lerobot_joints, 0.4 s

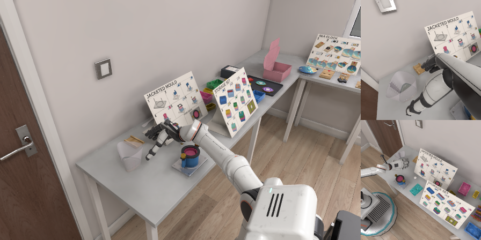R joints 31 -10 111 34 39 -5, 631 -161 126, 53 49 -69, 68 -73 0, 136, tips 21 -16 175, 30 148 177, 6 149 178, -18 150 173, -40 147 146. Torso joints 168. Base. Camera -30 474 879, 50 -66 -56, -80 -61 1
{"j1.pos": 30.9, "j2.pos": -9.8, "j3.pos": 110.9, "j4.pos": 34.0, "j5.pos": 39.1, "j6.pos": -4.9, "grip.pos": 100, "thumb_x.pos": 21.3, "thumb_y.pos": -15.5, "thumb_z.pos": 174.9, "index_x.pos": 29.6, "index_y.pos": 148.3, "index_z.pos": 176.9, "middle_x.pos": 5.8, "middle_y.pos": 149.4, "middle_z.pos": 178.3, "ring_x.pos": -17.7, "ring_y.pos": 150.0, "ring_z.pos": 173.0, "little_x.pos": -39.8, "little_y.pos": 147.0, "little_z.pos": 145.9, "t1.pos": 167.6, "forward.pos": 0.0, "left.pos": 0.0, "turn_left.pos": 0.0}

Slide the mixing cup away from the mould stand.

{"j1.pos": 22.7, "j2.pos": -16.4, "j3.pos": 116.7, "j4.pos": 9.3, "j5.pos": 28.0, "j6.pos": 34.0, "grip.pos": 100, "thumb_x.pos": 21.4, "thumb_y.pos": -15.2, "thumb_z.pos": 175.3, "index_x.pos": 29.6, "index_y.pos": 147.9, "index_z.pos": 177.0, "middle_x.pos": 5.8, "middle_y.pos": 149.5, "middle_z.pos": 178.3, "ring_x.pos": -17.7, "ring_y.pos": 150.1, "ring_z.pos": 172.9, "little_x.pos": -39.5, "little_y.pos": 146.8, "little_z.pos": 146.1, "t1.pos": 167.6, "forward.pos": 0.0, "left.pos": 0.0, "turn_left.pos": 0.0}
